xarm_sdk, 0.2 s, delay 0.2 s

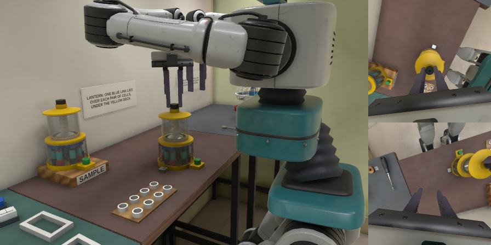R 402 -219 233, 0 0 -100, 43 90 0, 48. L 372 1 210, 0 0 -100, -88 -48 1, 27. Base. Camera -83 740 367, 48 -84 -25, -87 -49 -2
right.set_servo_cartesian([401.9, -219.1, 233.1, 179.9, -0.1, 154.7])
right.set_gripper_position(321)
left.set_servo_cartesian([372.5, 1.0, 209.8, 179.7, 0.0, -61.0])
left.set_gripper_position(177)
base.move(0.0, 0.0, 0.0)

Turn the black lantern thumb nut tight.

right.set_servo_cartesian([402.0, -219.1, 233.0, 179.9, -0.1, 154.7])
left.set_servo_cartesian([373.1, 1.0, 209.7, 180.2, 0.2, -23.7])
left.set_gripper_position(277)
base.move(0.0, 0.1, 0.0)
